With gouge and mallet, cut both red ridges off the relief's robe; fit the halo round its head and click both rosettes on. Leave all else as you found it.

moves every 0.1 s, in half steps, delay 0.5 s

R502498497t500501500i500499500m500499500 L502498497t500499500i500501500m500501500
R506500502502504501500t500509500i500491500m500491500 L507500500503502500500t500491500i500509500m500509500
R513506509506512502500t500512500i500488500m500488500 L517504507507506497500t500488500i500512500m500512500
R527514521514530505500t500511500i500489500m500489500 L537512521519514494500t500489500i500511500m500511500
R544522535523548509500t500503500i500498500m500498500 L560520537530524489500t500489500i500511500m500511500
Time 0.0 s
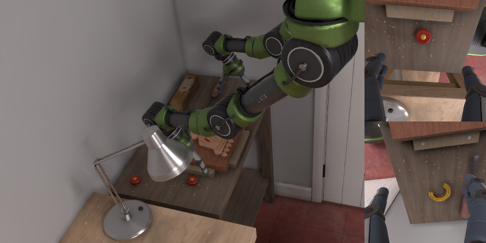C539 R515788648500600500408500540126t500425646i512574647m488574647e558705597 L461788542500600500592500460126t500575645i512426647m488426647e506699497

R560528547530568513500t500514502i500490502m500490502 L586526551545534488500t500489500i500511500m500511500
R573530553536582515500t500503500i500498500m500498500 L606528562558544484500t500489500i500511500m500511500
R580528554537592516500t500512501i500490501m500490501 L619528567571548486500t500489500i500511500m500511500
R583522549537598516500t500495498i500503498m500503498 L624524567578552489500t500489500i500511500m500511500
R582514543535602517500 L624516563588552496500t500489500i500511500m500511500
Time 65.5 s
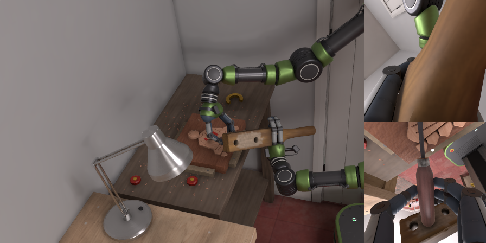C539 R499784569533584457580499560022t500481645i512520645m488520646e581742611 L544773574499430572472569567000t500501642i512498644m488492642e634779508

L454546565495576441500
R502500504 L488508521496522485500
L525468471495464531500
L549456454498442555500
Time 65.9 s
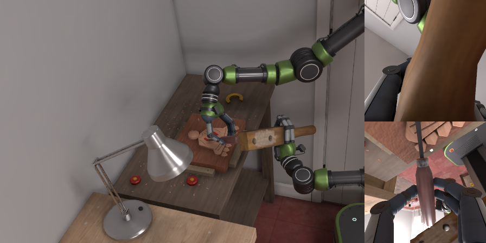C539 R499784570533584457580500561022t500481645i512520645m488520646e581742611 L549768569498430571444560558000t500501642i512498644m488493642e644780506

R501496506 L548452456499444553500
R501498506 L521478483498480520500
L486508517498526482500
R500500503 L455540557499570446500
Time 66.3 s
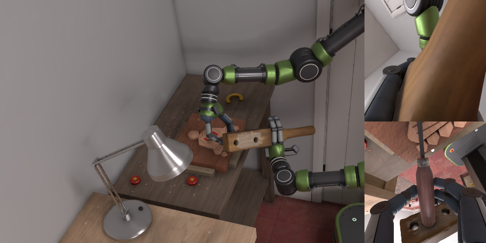C539 R498784569533584457580500561022t500481645i512520645m488520646e580742611 L543773575500430571476569568000t500501642i512498644m488492642e630779509

L451550570496582436500
L481518531496534475500
L518474478496472524500
L548458456499444550500
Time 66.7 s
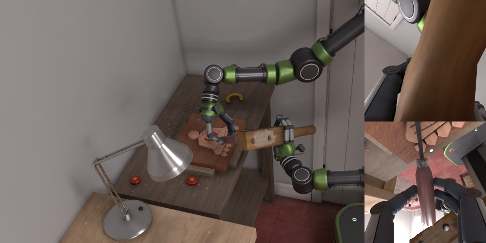C539 R499784570533584457579500561022t500481645i512520645m488520646e580742611 L549768570498430571445560558000t500501642i512498644m488493642e642780507

R501496506 L551450452500440556500
R501498506 L529472476498472528500
L493502510497516490500
R500500503 L460534550497562452500
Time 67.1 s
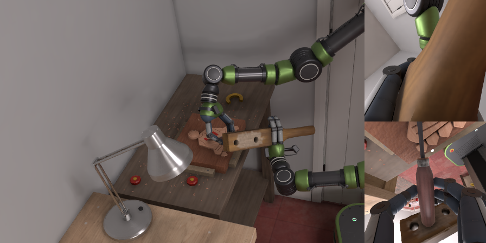C539 R498784569533584457580500561022t500481645i512520645m488520646e581742611 L543773575499430571474569568000t500501642i512498644m488492642e632779508

L446552574497586432500
L472528544496548463500
L510484490495486514500
L543464459497450547500
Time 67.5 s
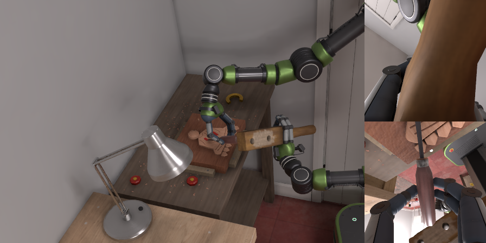C539 R499784570533584456580500561022t500481645i512520645m488520646e581742611 L549768570498430571444560558000t500501642i512498644m488493642e644780507

R501496506 L553448449500438559500
R501498506 L536464466501460537500
L504492498499502502500
R500500503 L468524539498548464500
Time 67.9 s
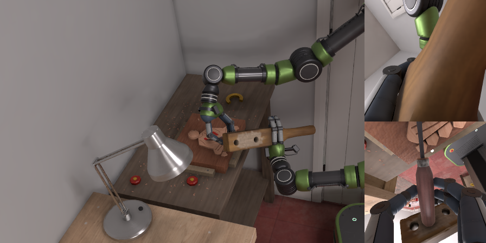C539 R498784570533584457580500561022t500481645i512520645m488520645e580742611 L542773575501429570477568569000t500501642i512499644m488491642e629778509

R500500503 L448550571496584436500
L461540558495566448500
L496498509496510495500
L533466467496458537500
